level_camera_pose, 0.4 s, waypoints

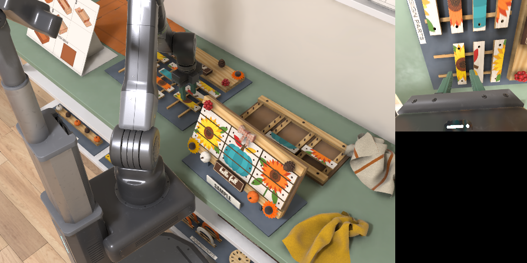R -58 1164 1280, 1 100 -1, 72 0 69, 40. Base. Camera 1229, -1 73 68, 100 2 0
R486791570501600499572500569040 B500500500

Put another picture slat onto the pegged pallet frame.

R486800570501600499572500569040
